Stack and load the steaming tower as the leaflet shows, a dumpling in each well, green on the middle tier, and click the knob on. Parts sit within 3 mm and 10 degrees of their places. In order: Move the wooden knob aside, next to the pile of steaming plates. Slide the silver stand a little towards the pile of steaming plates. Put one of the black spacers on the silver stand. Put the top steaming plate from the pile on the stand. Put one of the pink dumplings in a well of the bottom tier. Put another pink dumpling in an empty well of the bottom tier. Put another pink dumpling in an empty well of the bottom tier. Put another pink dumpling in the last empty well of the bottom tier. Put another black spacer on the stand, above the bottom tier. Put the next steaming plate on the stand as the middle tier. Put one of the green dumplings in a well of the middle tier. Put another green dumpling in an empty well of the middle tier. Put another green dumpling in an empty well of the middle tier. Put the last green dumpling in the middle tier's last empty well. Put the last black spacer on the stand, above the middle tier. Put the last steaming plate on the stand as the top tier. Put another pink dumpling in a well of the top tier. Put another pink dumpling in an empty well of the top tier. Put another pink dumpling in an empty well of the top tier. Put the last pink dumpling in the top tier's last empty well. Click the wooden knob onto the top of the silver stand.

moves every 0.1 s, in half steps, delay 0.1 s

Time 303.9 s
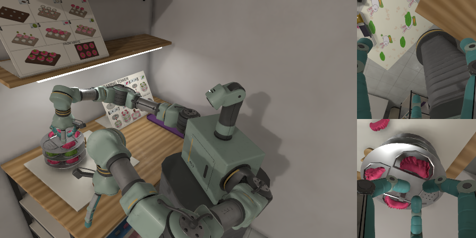C533 R390678452486599506433495426023t500480632i516510633m484509633e448637496 L470655355500600500456500590142t500582647i571459647m429459647e518606306

hold
hold
hold
R521490497t500495501i505503500m495503500
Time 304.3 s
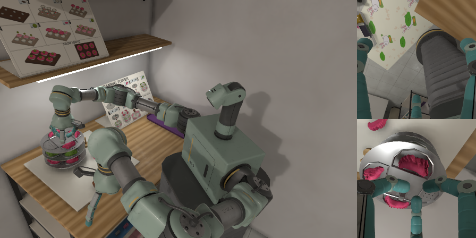C533 R390678452486599506432495427023t500480632i517510633m484509633e448637496 L470654356500600500456500590142t500582647i571459647m429459647e518606306

R538482501501498502500t500487502i512507502m487507502
R556476508501496502500t500485507i519510511m481511511
R565474513502494504500t500478513i519510512m481511512
R567478518502492504500t500474511i520511509m480512509
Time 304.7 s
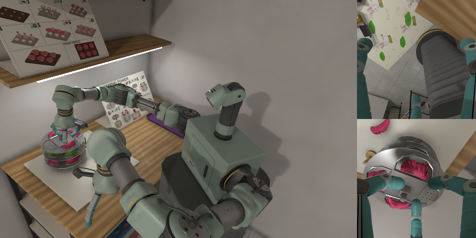C533 R394677452485599506433494426047t500469635i527516637m472516637e449637499 L470655356500600500456500590142t500582647i571459647m429459647e518606306

R566482521502492504500t500475506i524514504m477514504
R566490525501490502500t500473502i525515502m476514502
R565496528500488500500t500477499i521512500m479512500
R565502532502486499500t500487499
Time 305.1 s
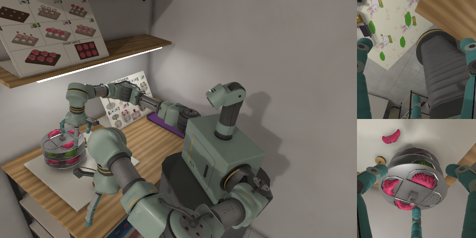C533 R405674455482598506437494423113t500436648i556532647m444532647e454636507 L470655356500600500456500590142t500582647i571459647m429459647e518606306

R563506533501486497500t500494499
R562508536501486497500
R559512535499486498500
R558516536499484498500
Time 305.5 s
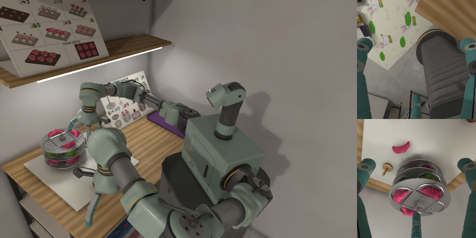C533 R415675461482598505443494418141t500422647i568539647m432539646e459638516 L470655356500600500456500590142t500582647i571459647m429459647e518607306

R558520536499484498500
R556524536498484496500
R552528538498482496500
R545534537499482494500
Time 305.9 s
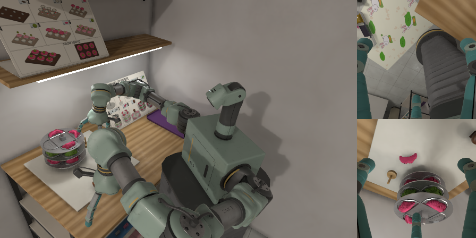C533 R424679466483598503450494413141t500421646i568539647m432539646e466640524 L470655356500600500456500590142t500582647i571459647m429459647e518607306

R540540537499482494500
R533548534500482491500
R525554531500482489500
R514558527500484489500
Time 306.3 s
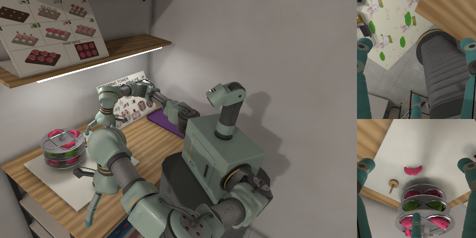C533 R430686473486599501459495409141t500421646i568539647m432539646e474641531 L470655356500600500456500590142t500582647i571459647m429459647e518607306

R508560523499486487500
R502562519501488488500
R498564516501490488500
R497566512501492488500
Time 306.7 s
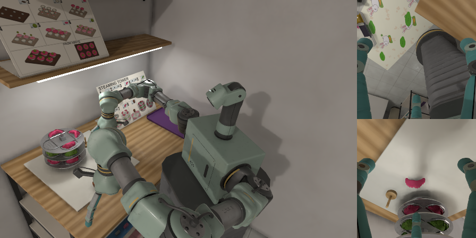C533 R432696477493600500467497405141t500421646i568539647m432539646e477643534 L470655356500600500456500590142t500582647i571459647m429459647e518607306

R495564509500494489500
R496558506
R497550503500498496500
R501532502
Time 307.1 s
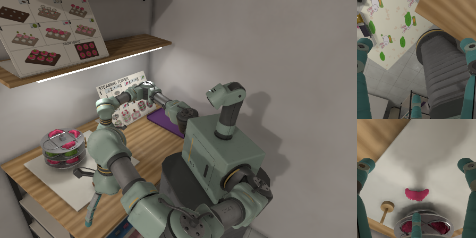C533 R431707478499600500471500404141t500421646i568539647m432539646e477645533 L470655356500600500456500590142t500582647i571459647m429459647e518607306

hold
hold
hold
hold
